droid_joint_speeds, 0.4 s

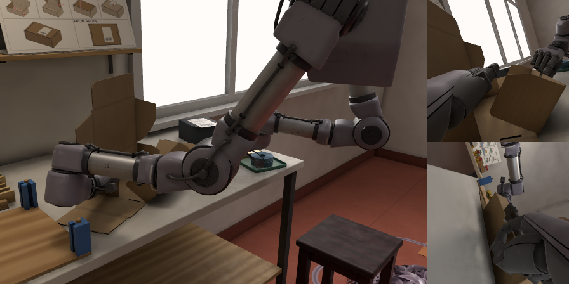R joints -27 1 122 62 -46 -101, 379 -130 18, 69 16 -70, 26 86 45, 0, tips 33 78 94, 26 111 121, 5 40 64, -11 37 59, -27 36 55. L joints 26 4 65 76 -95 -69, 490 76 27, -26 -58 -77, -25 81 -53, 30, tips 55 -104 75, 30 -143 97, 5 -154 102, -20 -144 97, -44 -122 85. Torso joints 454. Base. Camera 9 912 472, 28 -91 -31, -95 -30 3

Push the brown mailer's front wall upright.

[0.48, 0.12, -0.07, -0.22, -0.67, 0.72, 1.00, 0.000, 0.000, 0.000, 0.000, 0.000, 0.000, 0.000, 0.000, 0.000, 0.000, 0.000, 0.000, 0.000, 0.000, 0.000, -0.01, 0.00, 0.02, 0.00, 0.00, 0.01, 0.68, 0.000, 0.000, 0.000, 0.000, 0.000, 0.000, 0.000, 0.000, 0.000, 0.000, 0.000, 0.000, 0.000, 0.000, 0.000, 0.000, 0.000, 0.000, 0.000]
